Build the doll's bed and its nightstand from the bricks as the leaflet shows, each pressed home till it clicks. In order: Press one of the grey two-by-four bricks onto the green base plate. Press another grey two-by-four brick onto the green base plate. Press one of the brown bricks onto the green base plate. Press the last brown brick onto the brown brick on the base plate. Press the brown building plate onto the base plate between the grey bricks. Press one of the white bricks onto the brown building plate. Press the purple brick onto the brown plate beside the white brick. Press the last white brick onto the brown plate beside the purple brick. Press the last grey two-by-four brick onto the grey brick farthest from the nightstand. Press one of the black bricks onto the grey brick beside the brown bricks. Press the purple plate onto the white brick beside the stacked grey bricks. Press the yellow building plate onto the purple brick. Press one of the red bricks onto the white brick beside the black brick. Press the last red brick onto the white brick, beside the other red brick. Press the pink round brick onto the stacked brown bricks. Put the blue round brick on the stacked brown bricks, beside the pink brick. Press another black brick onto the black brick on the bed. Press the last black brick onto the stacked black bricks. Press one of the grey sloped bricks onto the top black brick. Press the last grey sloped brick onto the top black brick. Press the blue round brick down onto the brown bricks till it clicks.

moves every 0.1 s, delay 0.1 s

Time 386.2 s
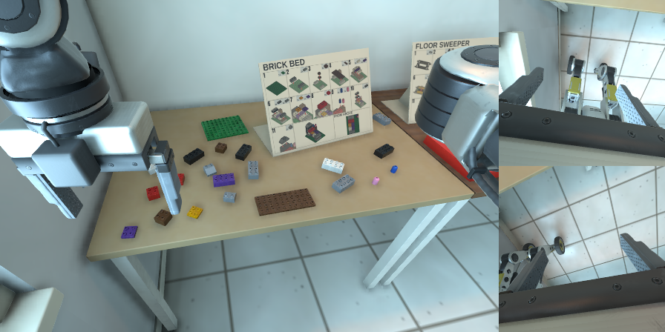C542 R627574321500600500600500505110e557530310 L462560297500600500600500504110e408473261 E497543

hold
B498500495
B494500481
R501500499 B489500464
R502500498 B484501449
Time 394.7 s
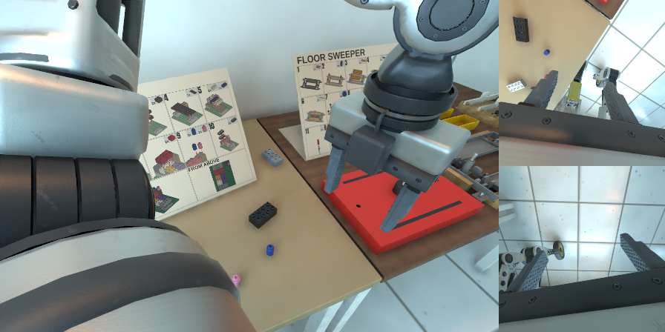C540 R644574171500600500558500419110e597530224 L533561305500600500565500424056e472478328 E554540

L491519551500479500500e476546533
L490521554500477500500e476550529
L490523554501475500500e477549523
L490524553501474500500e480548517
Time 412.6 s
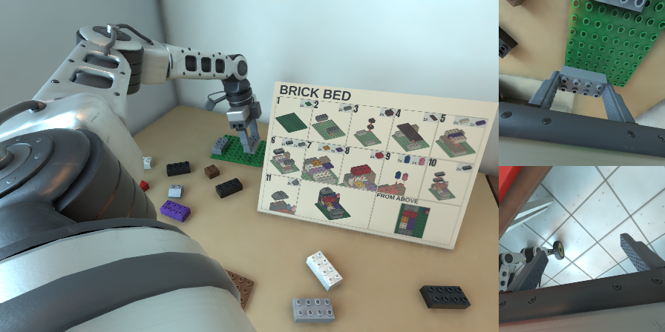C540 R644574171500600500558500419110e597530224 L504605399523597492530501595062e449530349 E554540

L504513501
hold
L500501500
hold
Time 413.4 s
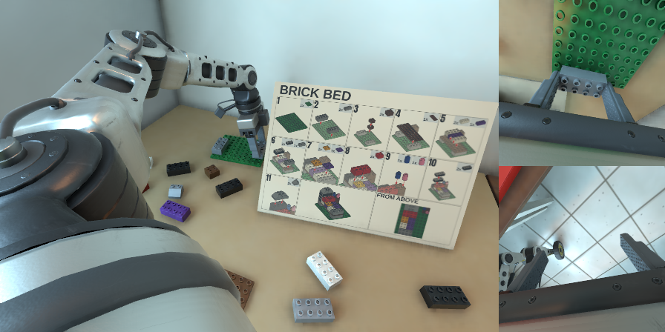C540 R644574171500600500558500419110e597530224 L507611400523597493528500596062e454533350 E554540

L500505499
L500506499
L501509500
L501514499
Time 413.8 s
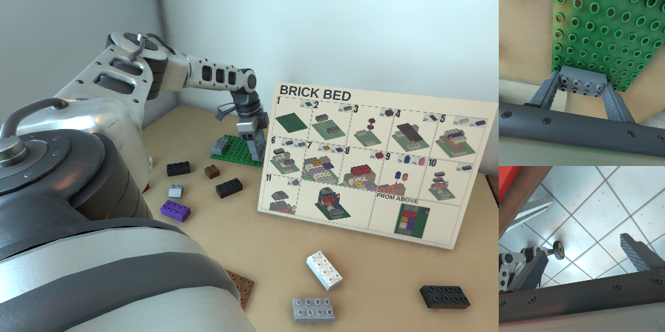C540 R644574171500600500558500419110e597530224 L507613400523597493528500596062e454533350 E554540

L501519499
L501518499
L501515499
L500509499
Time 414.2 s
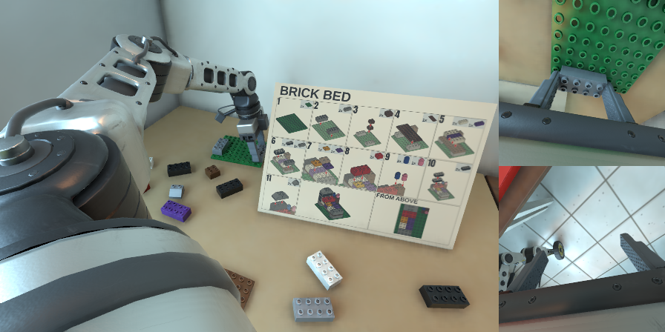C539 R645575171500600500558500418110e597531225 L508614401524597493528500596062e455534351 E554540

L500502500
L500501500
L500500499
hold
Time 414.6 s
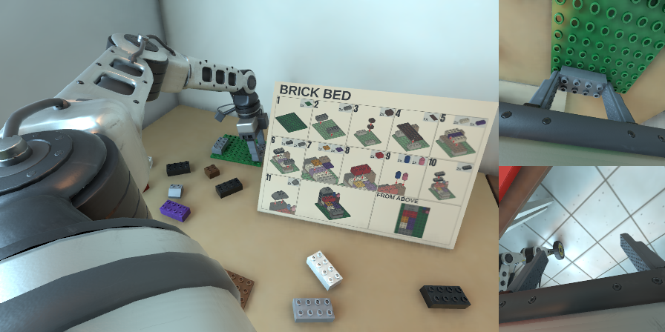C540 R644574171500600500558500419110e597530224 L508613400524597493528500596062e454533350 E554540

hold
L499500500500501500510
L500500500500500500507
L500500500
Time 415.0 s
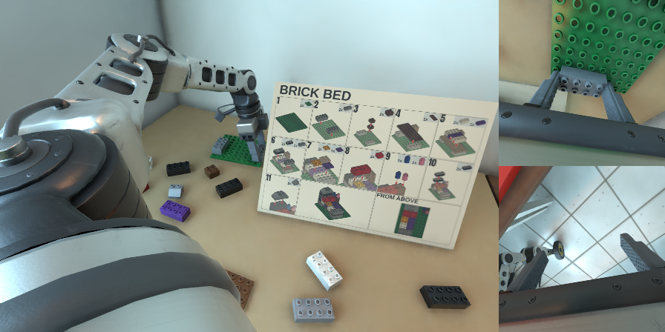C540 R644574171500600500558500419110e597530224 L507614400524597493529500596072e454533350 E554540

hold
L499498500
L496488500
L490477497500499501500
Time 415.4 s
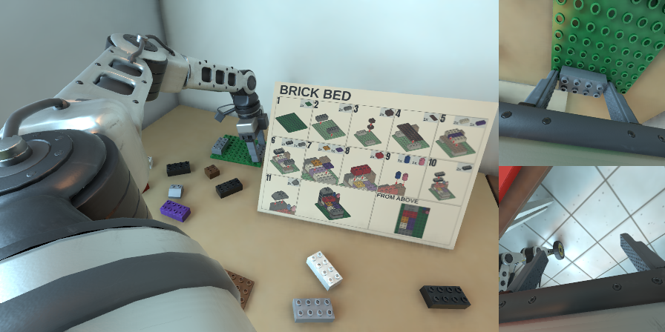C540 R644574171500600500558500419110e597530224 L507613400523597493528500596069e454533350 E554540

L471478491501495504500
L451485485501492507484
L440492479501489509500
L439495476501488510500
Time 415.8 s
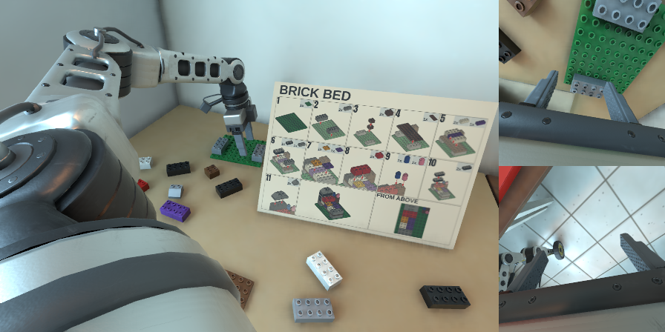C540 R644574171500600500558500419110e597530224 L495605396518598496522500598058e439531345 E554540

L439496474501487511500
L440497472500486512500e460518467
L440498470499485513500e465518466
L441499468499485513500e469514465
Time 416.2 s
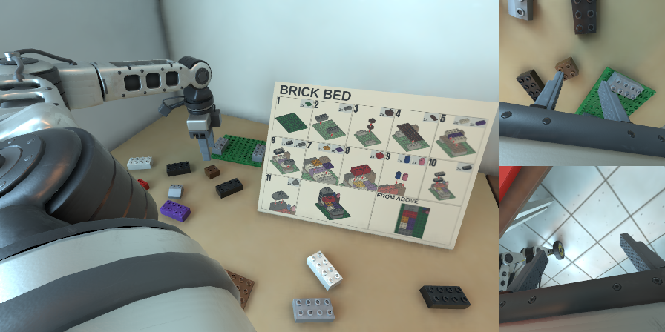C540 R644574171500600500558500419110e597530224 L468603385503600500502500600053e419537332 E554540

L442499466498485513500e473508466
L442499464497485513500e475505464
L443500462497485512500e477502462
L445501460496486512500e480498463
